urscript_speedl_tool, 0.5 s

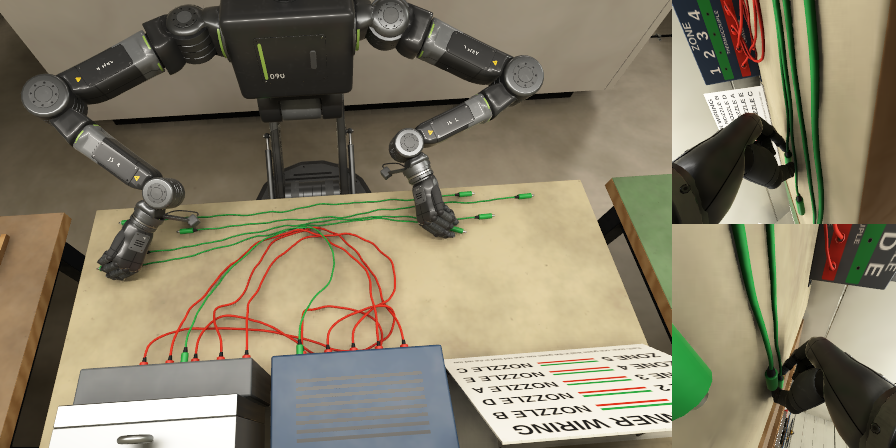R -530 876 365, -83 55 -9, 11 0 -99, 11, tips 15 28 124, 15 65 126, 7 43 74, -10 41 66, -22 39 59. L 257 876 458, 79 54 -28, 34 -1 94, 9, tips 15 -30 124, 15 -63 125, 6 -44 74, -10 -40 66, -22 -39 59. Base. Camera 887, -2 88 47, 100 2 0

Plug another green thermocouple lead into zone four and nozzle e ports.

speedl(in_tool([0.002, -0.001, 0.000, 0.00, 0.00, 0.00]), a=5) # right
rq_move(248) # right
set_thumb([0.000, 0.010, 0.000]) # right
set_index([0.001, -0.014, 0.000]) # right
set_middle([0.000, 0.000, 0.000]) # right
set_ring([0.000, 0.000, 0.000]) # right
set_little([0.000, 0.000, 0.000]) # right
speedl(in_tool([0.004, 0.001, 0.002, 0.00, 0.00, 0.00]), a=5) # left
rq_move(252) # left
set_thumb([0.000, -0.010, 0.000]) # left
set_index([0.001, 0.011, 0.000]) # left
set_middle([0.000, 0.000, 0.000]) # left
set_ring([0.000, 0.000, 0.000]) # left
set_little([0.000, 0.000, 0.000]) # left
set_base([0.000, 0.000, 0.000])
